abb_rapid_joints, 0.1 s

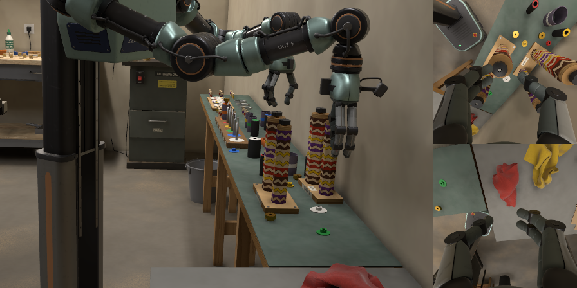R joints 62 -5 48 -2 -110 70, 675 -192 326, 0 0 -100, 40 -92 0, 40, tips 0 -29 145, 12 28 147, -12 28 147. L joints 4 60 124 66 -110 -91, 384 385 304, 0 0 -100, 53 85 0, 42, tips 0 31 145, 12 -28 147, -12 -29 147. Torso joints 854. Base. Camera 866 -1319 594, -36 90 -24, 92 38 5
T_ROB_R: MoveAbsJ [62.0,-4.6,48.3,-2.3,-110.2,69.8], vmax, fine, tool0;
T_ROB_R: g_MoveTo 39.9;
T_ROB_R: Set_thumb [0.0,-28.8,145.5];
T_ROB_R: Set_index [11.5,28.2,146.7];
T_ROB_R: Set_middle [-11.5,28.2,146.8];
T_ROB_L: MoveAbsJ [3.7,60.0,124.4,66.3,-109.7,-90.9], vmax, fine, tool0;
T_ROB_L: g_MoveTo 42.3;
T_ROB_L: Set_thumb [0.0,30.9,145.2];
T_ROB_L: Set_index [11.5,-28.0,147.1];
T_ROB_L: Set_middle [-11.5,-29.1,146.5];
Set_torso [854.3];
Set_base [0.0,0.0,0.0];

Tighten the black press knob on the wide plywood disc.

T_ROB_R: MoveAbsJ [61.9,-4.6,48.5,-2.3,-110.3,69.8], vmax, fine, tool0;
T_ROB_R: g_MoveTo 40.6;
T_ROB_R: Set_thumb [0.0,-28.4,145.6];
T_ROB_R: Set_index [11.5,28.0,147.0];
T_ROB_R: Set_middle [-11.5,28.6,146.2];
T_ROB_L: MoveAbsJ [7.3,66.3,118.2,72.0,-108.0,-95.1], vmax, fine, tool0;
T_ROB_L: g_MoveTo 39.8;
T_ROB_L: Set_thumb [0.0,29.3,145.2];
T_ROB_L: Set_middle [-11.5,-28.3,146.4];
Set_base [0.2,-0.1,0.0];
